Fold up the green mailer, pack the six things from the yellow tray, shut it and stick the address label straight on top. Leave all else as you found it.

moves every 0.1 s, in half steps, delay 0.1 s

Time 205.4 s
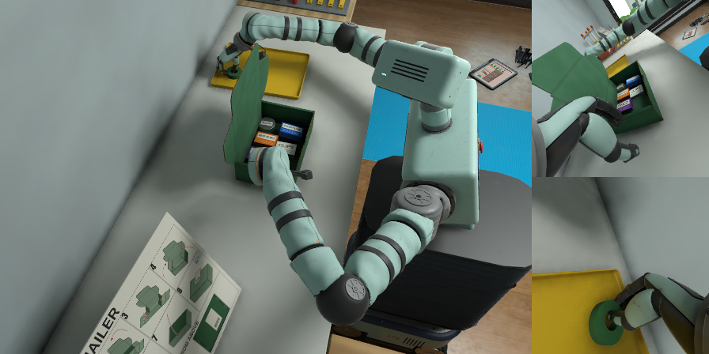C553 R469750551496599515403500476006t513529604i517548605m503547605e565715552 L504719416509600501515500401040t513487604i517434605m503434605e534687327

R503482499
R503468499
R503452499
R503440499
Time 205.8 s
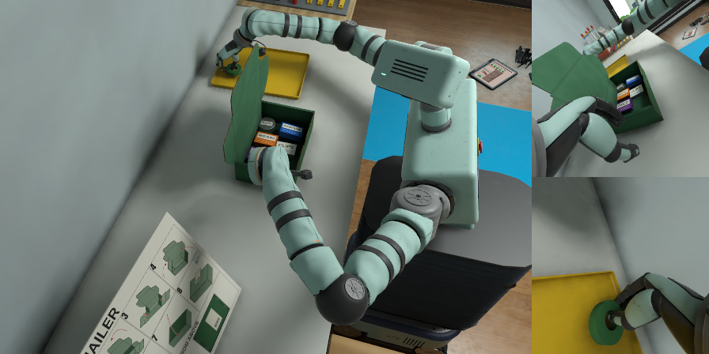C553 R468746551496599515403500476006t513529604i517549605m503547605e565714552 L504719416509600501515500401040t513487604i517434605m503434605e534687327

R504440498
R503448499
R503462499t501518493
R503478499
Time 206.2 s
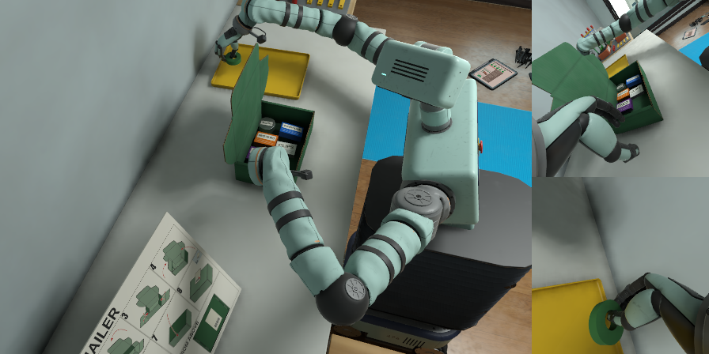C553 R468735551496599515403500476006t513529604i517549605m503547605e564708551 L504719416509600501515500401040t513487604i517434605m503434605e534687327

R503488499
hold
hold
hold
R525494485500492500500
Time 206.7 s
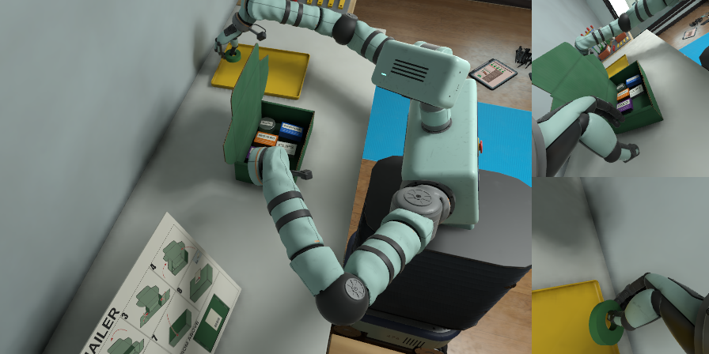C553 R468733551496599515403500476006t513529604i517549605m503547605e563707551 L504719416509600501515500401040t513487604i517434605m503434605e534687327

R548492471500482500500
R569488460500474500500
R587486450500470500500e564496541
R594486445500466500500
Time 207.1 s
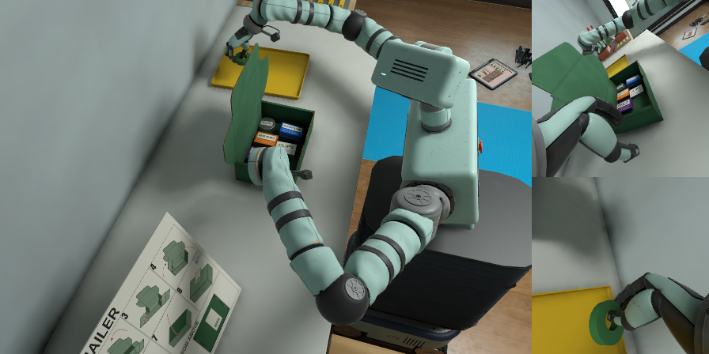C553 R479731544493599515408500462006t513529604i517549605m503547605e571708557 L504719416509600501515500401040t513487604i517434605m503434605e534687327

R595484443498464499500t500518493
R594486442498464496500
R594486442498464496500
R590486440499464497500
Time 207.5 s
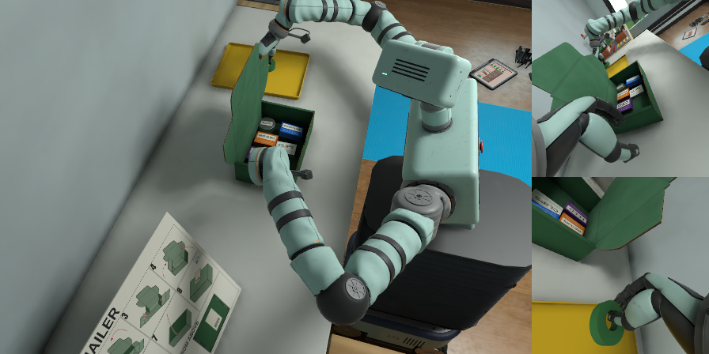C553 R500729532490599513421500439006t512529604i517548605m503548605e586705565 L504719416509600501515500401040t513487604i517434605m503434605e534687327

R587486434499464497500
R574486423497466498500
R560488412497470498500
R537492401499474497500
